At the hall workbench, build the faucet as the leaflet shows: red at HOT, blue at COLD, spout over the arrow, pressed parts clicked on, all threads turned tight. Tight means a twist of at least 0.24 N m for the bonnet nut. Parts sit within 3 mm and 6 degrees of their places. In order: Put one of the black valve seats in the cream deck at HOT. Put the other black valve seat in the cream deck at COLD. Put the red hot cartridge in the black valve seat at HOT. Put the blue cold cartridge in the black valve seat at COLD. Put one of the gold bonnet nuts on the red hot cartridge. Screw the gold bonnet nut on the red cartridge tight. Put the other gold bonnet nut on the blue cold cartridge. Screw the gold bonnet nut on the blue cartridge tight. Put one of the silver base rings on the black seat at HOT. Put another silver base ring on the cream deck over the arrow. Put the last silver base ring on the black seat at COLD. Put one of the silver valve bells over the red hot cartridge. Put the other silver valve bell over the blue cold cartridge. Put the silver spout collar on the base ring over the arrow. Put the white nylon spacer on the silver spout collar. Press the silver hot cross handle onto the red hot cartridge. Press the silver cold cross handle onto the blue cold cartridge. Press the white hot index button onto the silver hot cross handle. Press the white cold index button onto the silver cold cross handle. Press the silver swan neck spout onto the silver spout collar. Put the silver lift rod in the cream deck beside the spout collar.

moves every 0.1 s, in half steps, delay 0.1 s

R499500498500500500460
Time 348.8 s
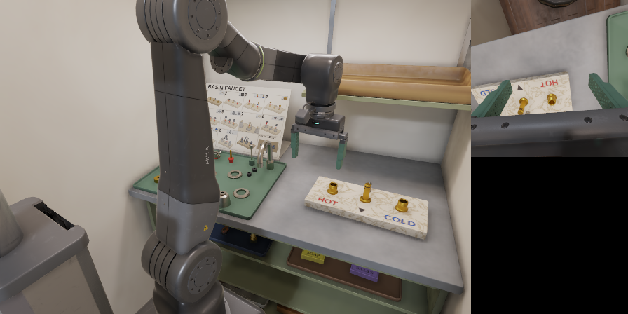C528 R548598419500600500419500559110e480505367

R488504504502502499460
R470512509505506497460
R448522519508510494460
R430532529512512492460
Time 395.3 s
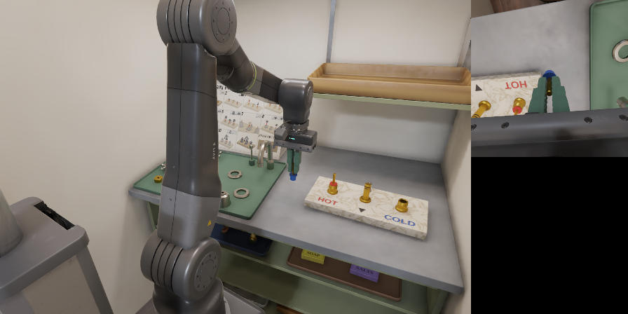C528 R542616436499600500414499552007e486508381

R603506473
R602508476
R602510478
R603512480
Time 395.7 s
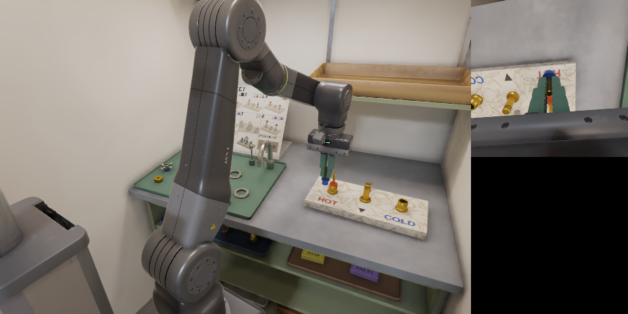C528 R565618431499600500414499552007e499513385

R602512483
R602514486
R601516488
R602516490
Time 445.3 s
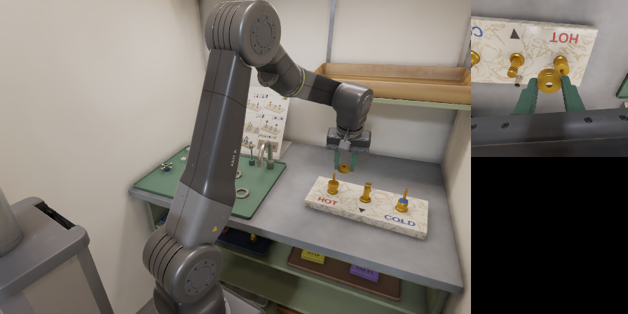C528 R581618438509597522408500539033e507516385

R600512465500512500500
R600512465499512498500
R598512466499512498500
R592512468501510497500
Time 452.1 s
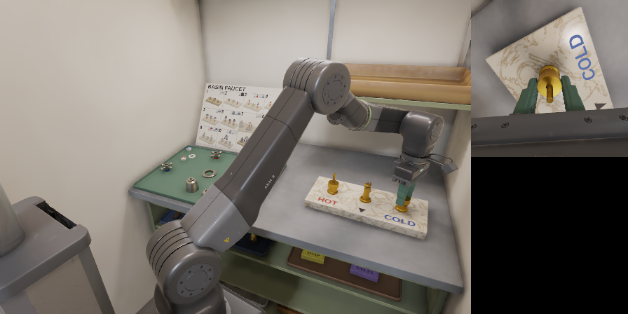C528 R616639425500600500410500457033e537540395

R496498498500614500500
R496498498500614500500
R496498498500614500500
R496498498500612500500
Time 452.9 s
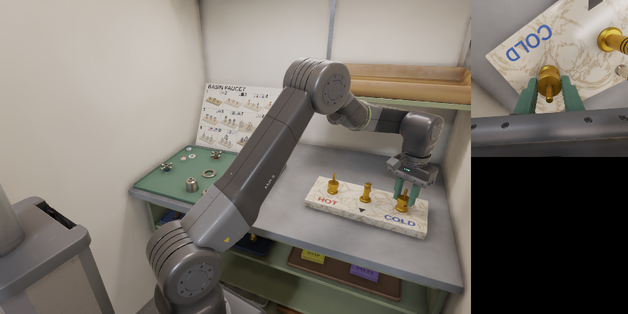C528 R616639425500600500467500594033e537540395

R494498499500612500500
R494498499500612500500
R494498499501614502500
R494498499501614502500
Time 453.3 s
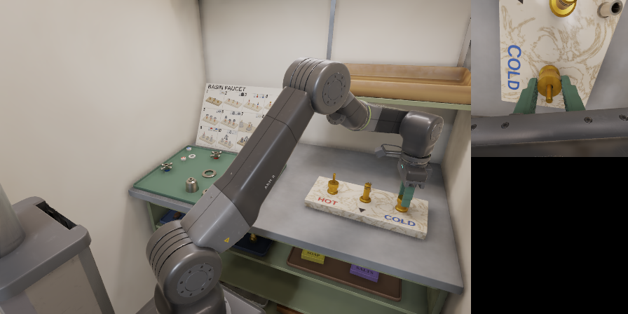C528 R616639425501600500548500588033e537540395

R494498499500612500500
R494498499500612500500
R494498499501614502500
R494498499501614502500
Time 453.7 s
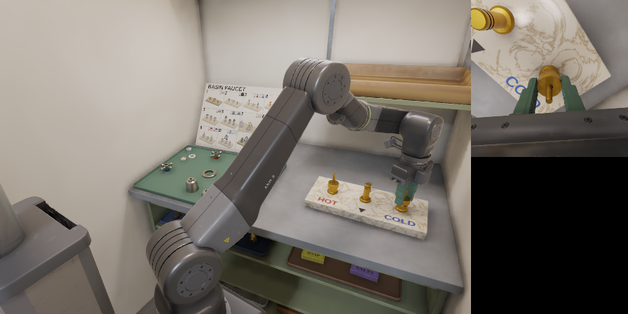C528 R616639425500600500597500523033e537540395

R496498501500614500500
R496498501500614500500
R496498501500604500510
R497498499500566500509
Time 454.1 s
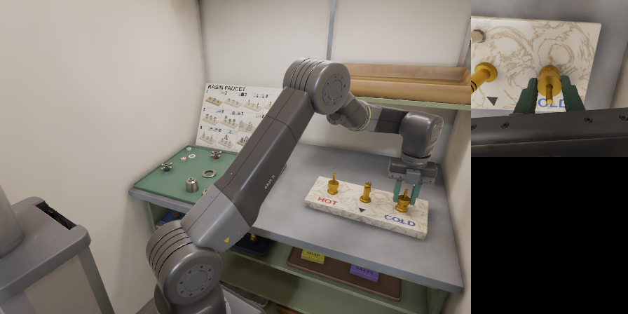C528 R616639425500600500582500443033e537540395

hold
hold
hold
R497498499
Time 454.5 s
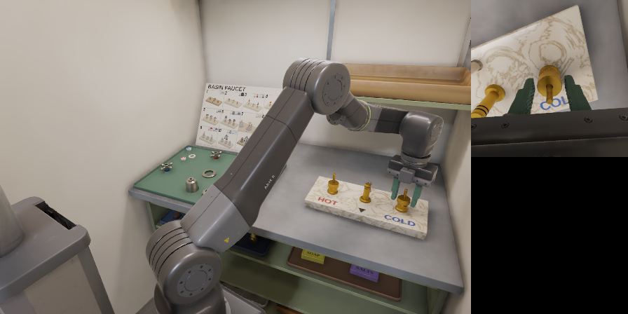C528 R616639425500600500570500428042e537540395

hold
hold
R497498499500454500500
R497498499500408500500
R497498499500390500500
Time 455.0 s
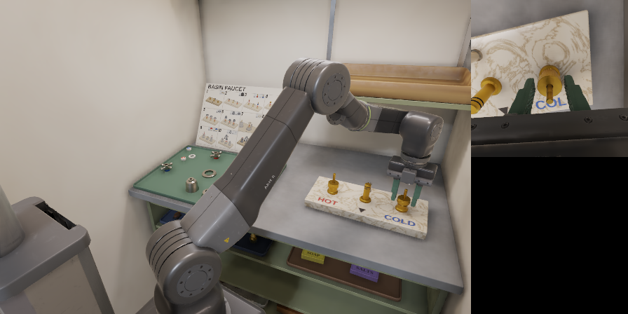C528 R616639425500600500590500456042e537540395

R497498499500390500500
R497496499500390500500
R497496499500388500500
R497498499500388500500
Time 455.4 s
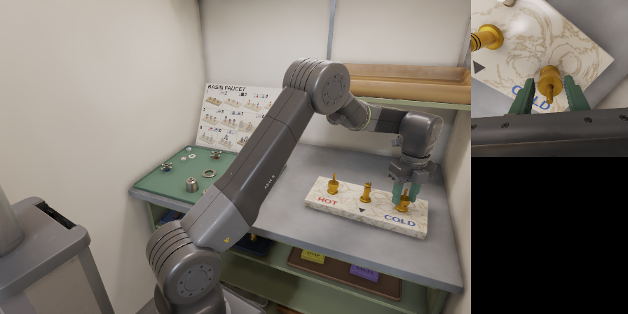C528 R616639425500600500593500537042e537540395

R497498499500388500500
R497498499500390500500
R497498499500390500500
R497498499500388500500
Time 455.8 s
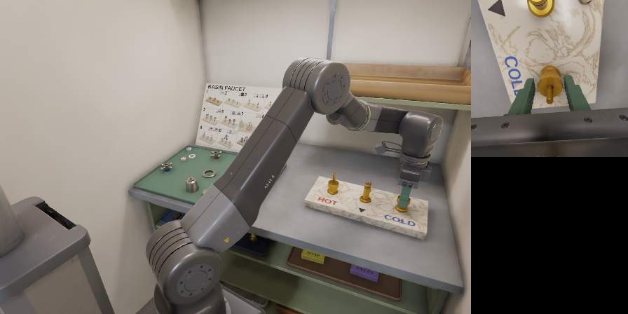C528 R616639425500600500535500594042e537540395

R497498499500388500500
R497498499500390500500
R497498499500390500500
R497498499500388500500
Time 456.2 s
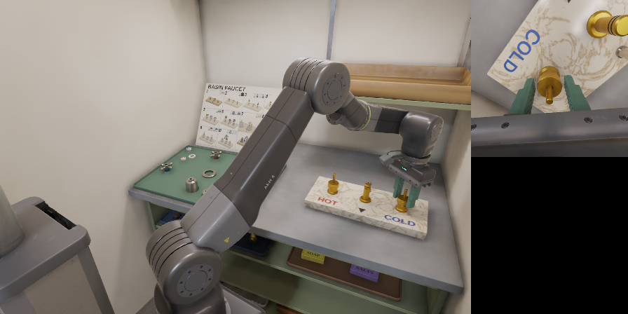C528 R616639425500600500454500589042e537540395

R497498499500388500500
R497498499500390500500
R497498499500390500500
R499498498500388500500
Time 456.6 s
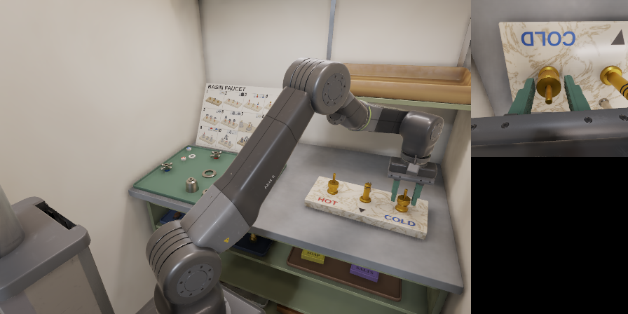C528 R616639425499600500403499525042e537540395

R499498498499388498500
R497498499501388497500
R497498502502390499500
R497498499500390500500
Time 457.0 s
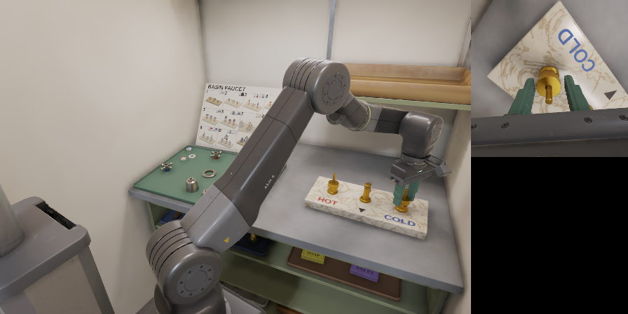C528 R616639425500600500417500445042e537540395

R497498499500396500482
R497498499500434500500
hold
hold
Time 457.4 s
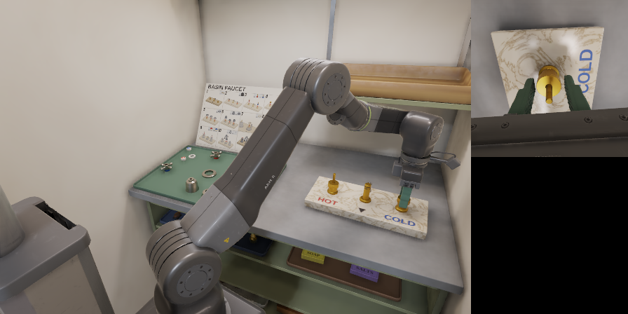C528 R616639425500600500454500411040e537540395

hold
hold
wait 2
R496496498500546500500
R496498498500592500500
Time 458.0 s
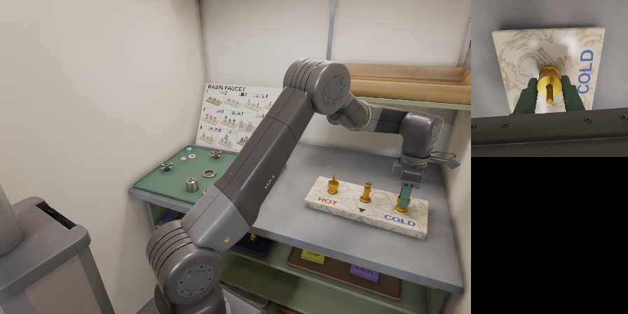C528 R616639425500600500450500413033e537540395

R496498498500610500500
R496498498500612500500
R496498498500614500500
R496498498500614500500
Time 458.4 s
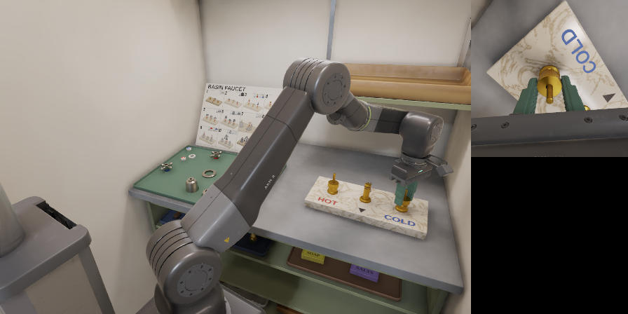C528 R616639425500600500403500477033e537540395

R496498498500612500500
R496498498500612500500
R496498498500614500500
R496498498500614500500
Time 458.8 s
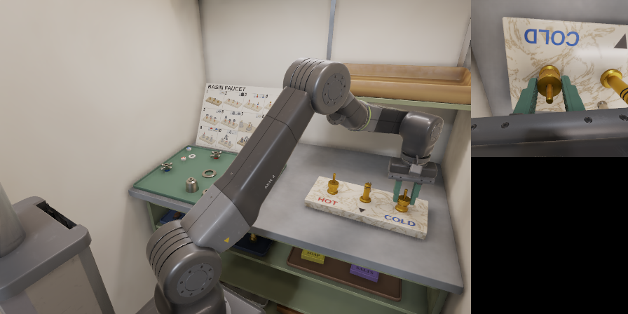C528 R616639425500600500418500557033e537540395

R496498498500612500500
R494498499501612502500
R494498499501614502500
R494498499500614500500
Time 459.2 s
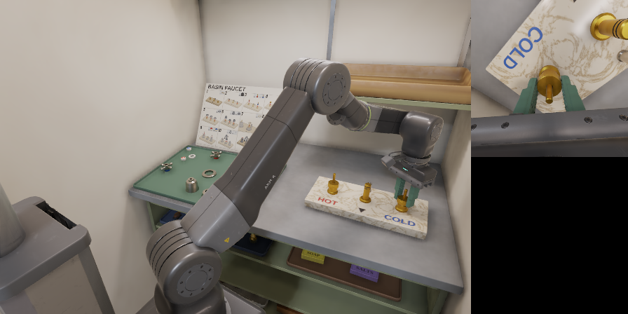C528 R616639425500600500487500599033e537540395

R494498499500612500500
R494498499501612502500
R494498499501614502500
R494498499500614500500
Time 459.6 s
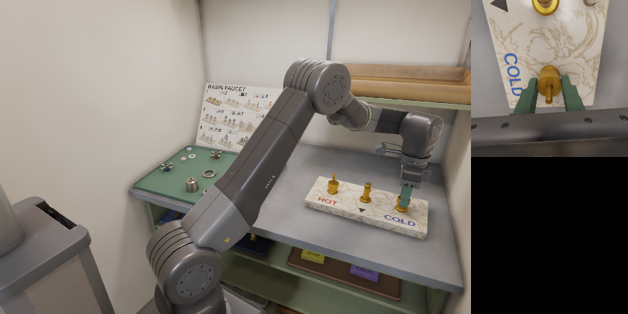C528 R616639425500600500565500576033e537541395

R494498499500612500500
R494498499500612500500
R496498501500614500500
R496498501500614500500
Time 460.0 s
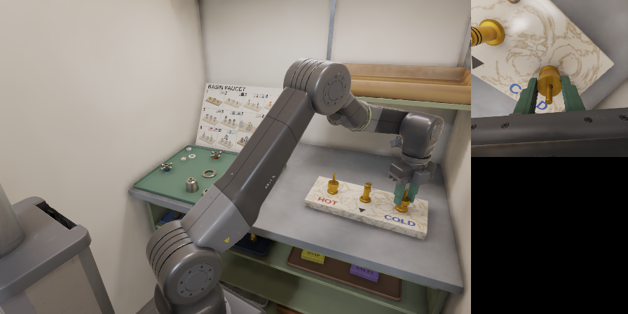C528 R616639425500600500600500502033e537541395

R496498501500612500500
R496498501500604500510
R497498499500566500509
hold
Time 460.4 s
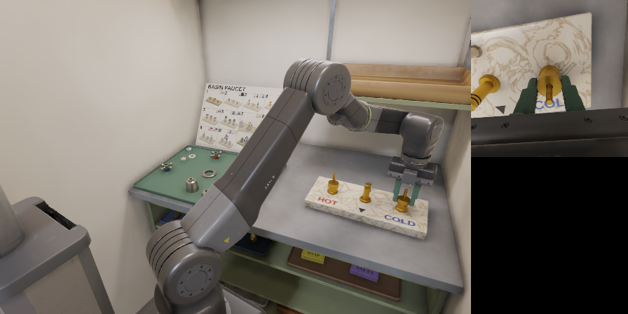C528 R616639425500600500572500431033e537541395

hold
hold
hold
R497496499502454499500
R497496499502408499500
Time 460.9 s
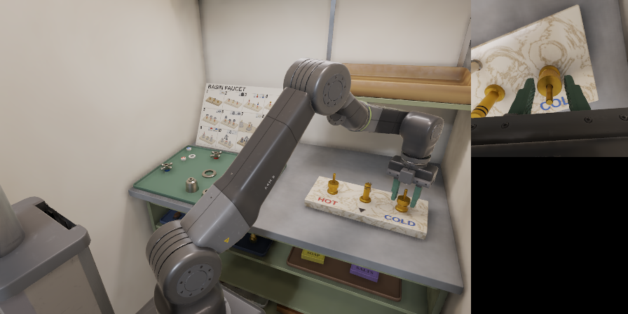C528 R616639425500600500573500431042e537541395

R497498499499390498500
R497498499499388498500
R497498499500388500500
R497498499500390500500
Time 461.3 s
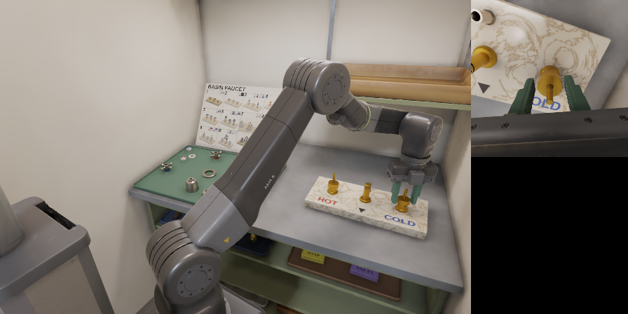C528 R616639425500600500600500507042e537540395

R497498499500390500500
R497498499500388500500
R497498499500388500500
R497498499500390500500
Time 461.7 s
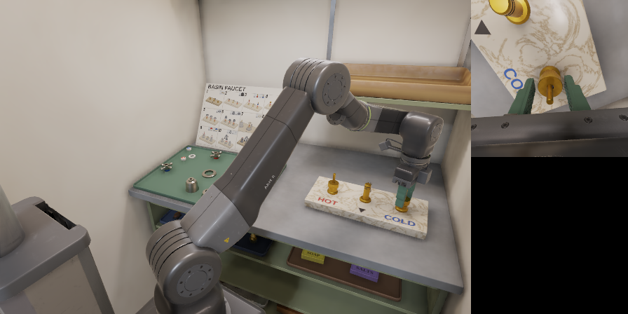C528 R616639425500600500562500579042e537540395

R497498499500390500500
R497498499500388500500
R497498499500388500500
R497498499500390500500
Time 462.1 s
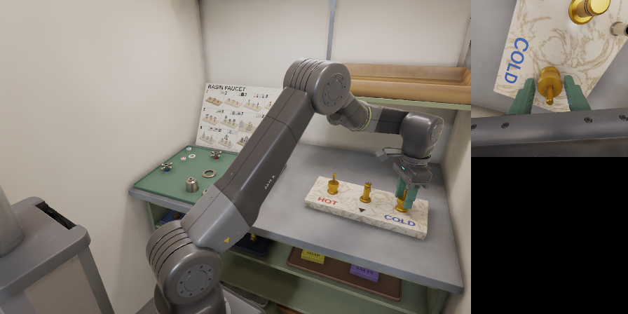C528 R616639425500600500483500599042e537541395

R497498499499390498500
R497498499499388498500
R497498499500388500500
R497498499500388500500
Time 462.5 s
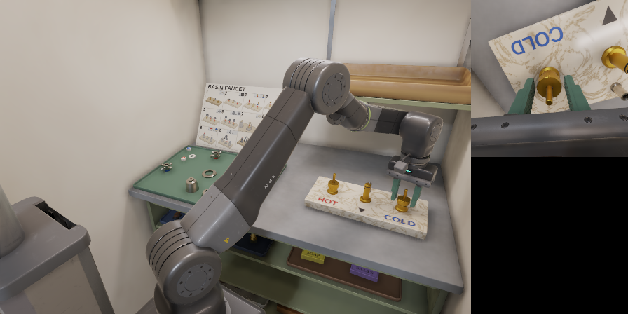C528 R616639425500600500415500553042e537540395

R497498499500390500500
R497496499500390500500
R497498499500388500500
R497498499500388500500
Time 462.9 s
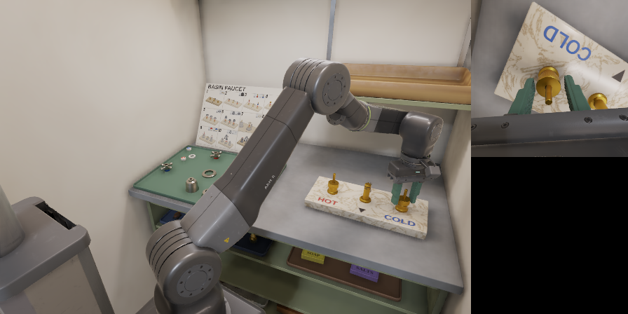C528 R616639425500600500404500473042e537540395

R498498501500390500500
R498498501502396499482
R497498499502434499500
hold
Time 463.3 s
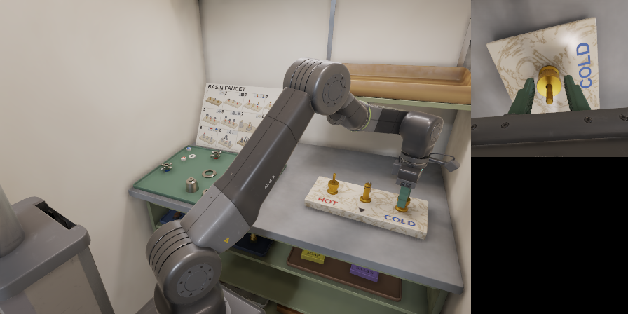C528 R616639425500600500450500413042e537540395

hold
hold
hold
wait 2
R496498498500546500500
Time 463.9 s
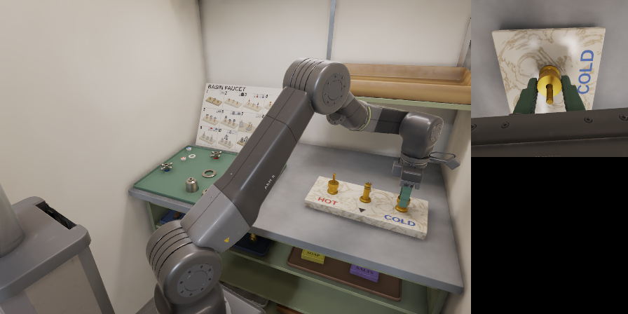C528 R616639425500600501454501411033e537540395

R496498498500592500500
R496498498498610501500
R496498498498614501500
R496498498500614500500
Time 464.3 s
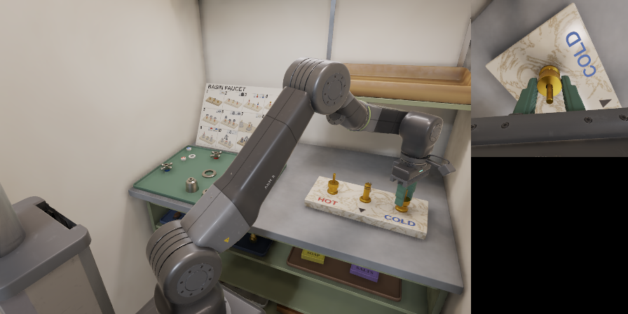C528 R616639425500600500406501467033e537540395

R496498498500612500500
R496498498501612502500
R495498496501614502500
R495498496501614502500
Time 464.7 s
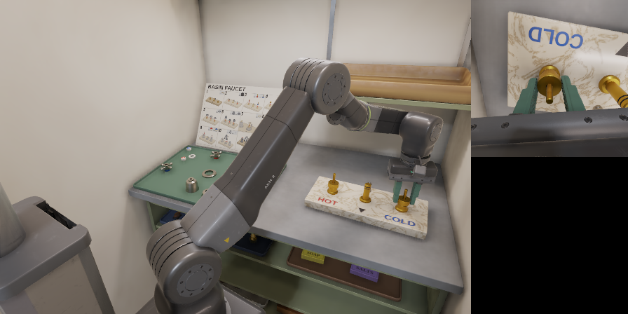C528 R616639425501600500412500548033e537540395

R495498496499612503500
R493498497499612503500
R493498497501614502500
R493498497501614502500
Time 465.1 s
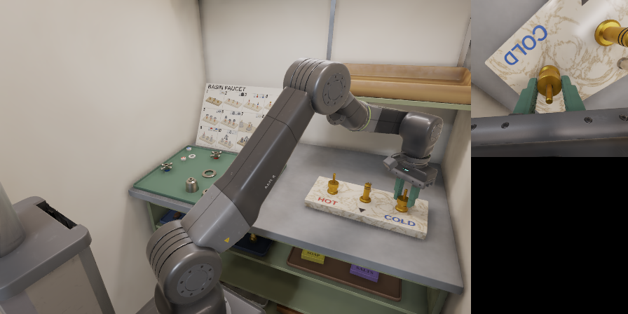C528 R616639425501600500477500597033e537540395

R494498499501612502500
R494498499501612502500
R494498499501614502500
R494498499501614502500
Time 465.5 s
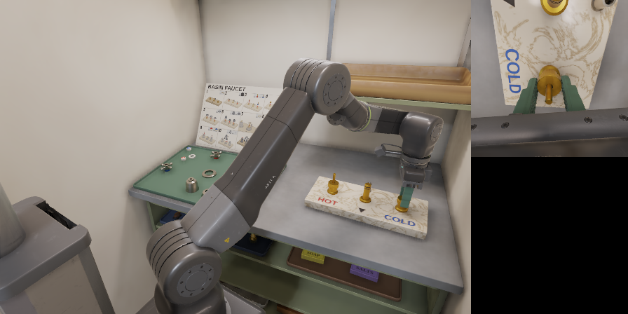C528 R616639425500600500557500582033e537541395

R494498499502612499500
R494498499502612499500
R496498501500614500500
R496498501500614500500
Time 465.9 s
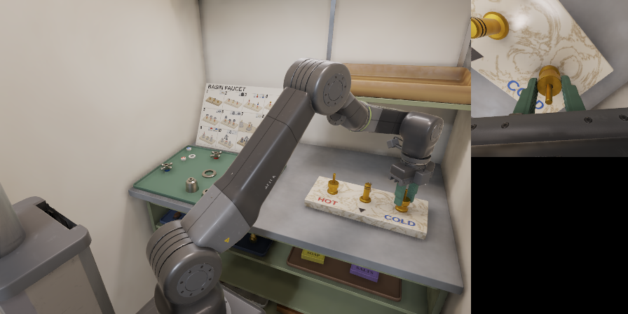C528 R616639425500600500599500512033e537541395

R496498501502612499500
R496498501502612499500
R496498501500604500510
R497498499500564500509
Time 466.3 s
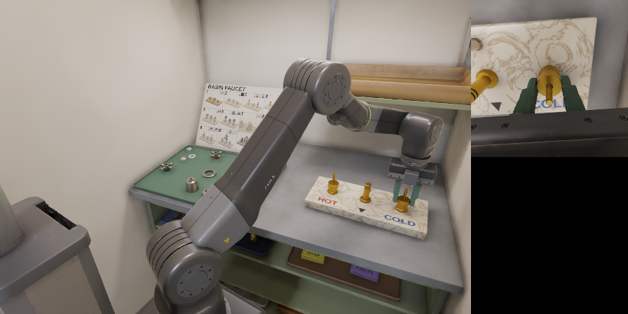C528 R616640425500600500576500436033e537541395

R497498499500522500500
R497498499500504500500
hold
hold
